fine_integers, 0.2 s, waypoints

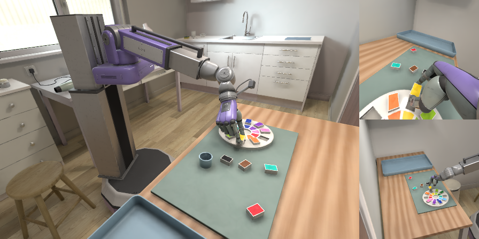R 653 -381 859, 42 -13 -90, -32 -95 -1, 13, tips 15 21 122, 15 65 123, 7 33 70, -8 29 65, -17 31 56. Base. Camera 587 -959 1245, -22 85 -48, 97 22 -6
65252,-38139,85866,29641,-4876,6815,1277,1535,2122,12196,1530,6514,12261,678,3284,7017,-775,2885,6452,-1661,3087,5640,0,0,0

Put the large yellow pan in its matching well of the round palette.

65893,-36331,84992,29969,-4170,6905,11,1635,3385,11931,1723,5471,12075,675,3290,6997,-812,2832,6351,-1657,3094,5758,-18,25,4
